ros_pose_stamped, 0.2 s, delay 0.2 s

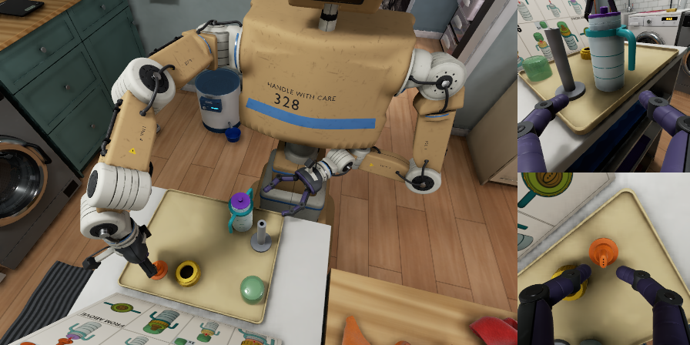R 535 -306 81, 0 1 -100, -63 -78 0, 27, tips 0 -22 146, 0 22 146. L 277 -42 52, 70 -69 -18, -71 -70 -6, 79, tips 0 48 146, 0 -48 147. Base. Camera 686 -4 722, -59 -13 -80, -24 97 1
right_pose: {position: {x: 0.5351, y: -0.3064, z: 0.0809}, orientation: {x: -0.943, y: 0.332, z: 0.002, w: 0.003}}
right_gripper: {position: 0.0274}
right_thumb: {thumb_x: 0.0000, thumb_y: -0.0222, thumb_z: 0.1457}
right_index: {index_x: 0.0000, index_y: 0.0218, index_z: 0.1461}
left_pose: {position: {x: 0.2774, y: -0.0420, z: 0.0521}, orientation: {x: 0.701, y: -0.313, z: 0.599, w: 0.227}}
left_gripper: {position: 0.0793}
left_thumb: {thumb_x: 0.0000, thumb_y: 0.0482, thumb_z: 0.1457}
left_index: {index_x: 0.0000, index_y: -0.0478, index_z: 0.1467}
base: {forward: 0.0000, left: 0.0000, turn_left: 0.000}

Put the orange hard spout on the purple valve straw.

right_pose: {position: {x: 0.5350, y: -0.3070, z: 0.0805}, orientation: {x: -0.943, y: 0.332, z: 0.001, w: 0.002}}
right_gripper: {position: 0.0276}
right_thumb: {thumb_x: 0.0000, thumb_y: -0.0227, thumb_z: 0.1459}
right_index: {index_x: 0.0000, index_y: 0.0224, index_z: 0.1464}
left_pose: {position: {x: 0.2918, y: -0.0781, z: 0.0399}, orientation: {x: 0.700, y: -0.271, z: 0.615, w: 0.241}}
left_gripper: {position: 0.0792}
left_index: {index_x: 0.0000, index_y: -0.0475, index_z: 0.1466}
base: {forward: 0.0000, left: 0.0001, turn_left: 0.000}
